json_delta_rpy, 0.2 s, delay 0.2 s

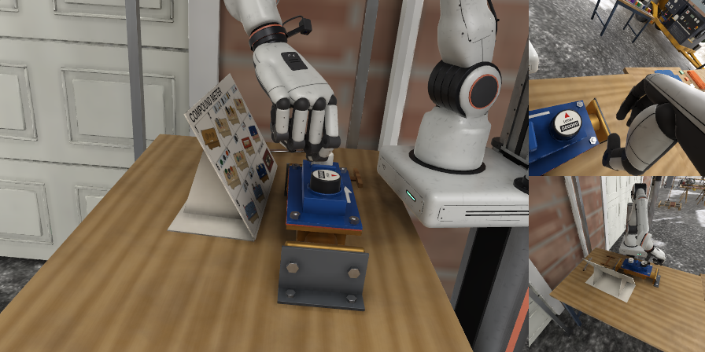R 459 208 229, -1 -1 -100, -48 88 -1, 16, tips 24 39 155, 24 92 157, 8 62 105, -14 57 94, -30 56 84. Base. Camera 629 937 516, -14 -91 -40, -99 12 6

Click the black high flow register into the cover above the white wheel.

{"arm": {"position": {"x": 3.0, "y": 2.8, "z": -23.8}, "rotation": {"roll": 0.2, "pitch": -0.1, "yaw": 0.6}, "grip": 0.05, "thumb": {"thumb_x": 0.2, "thumb_y": 1.2, "thumb_z": 0.2}, "index": {"index_x": 0.2, "index_y": 2.4, "index_z": 0.9}, "middle": {"middle_x": 0.1, "middle_y": 0.6, "middle_z": -0.9}, "ring": {"ring_x": 0.1, "ring_y": -1.4, "ring_z": -0.3}, "little": {"little_x": -0.5, "little_y": 0.0, "little_z": 1.4}}}
